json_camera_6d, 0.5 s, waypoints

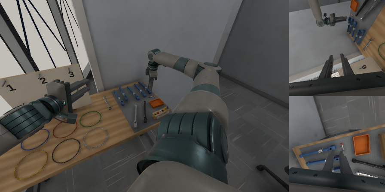R 43 -59 952, -8 75 66, 10 66 -74, 19. L -256 -48 552, 20 -44 87, -18 86 47, 28. Camera 626, 0 -78 -63
{"right": {"position": [0.043, -0.059, 0.952], "rotation": [0.992, -0.006, 0.126, 0.098, 0.663, -0.742], "gripper": 0.019}, "left": {"position": [-0.256, -0.048, 0.552], "rotation": [0.963, 0.251, -0.099, -0.176, 0.863, 0.474], "gripper": 0.028}}

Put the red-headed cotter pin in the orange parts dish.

{"right": {"position": [0.052, -0.043, 0.936], "rotation": [0.868, -0.309, 0.389, 0.497, 0.549, -0.672], "gripper": 0.019}, "left": {"position": [-0.256, -0.048, 0.552], "rotation": [0.963, 0.251, -0.099, -0.176, 0.863, 0.474], "gripper": 0.028}}
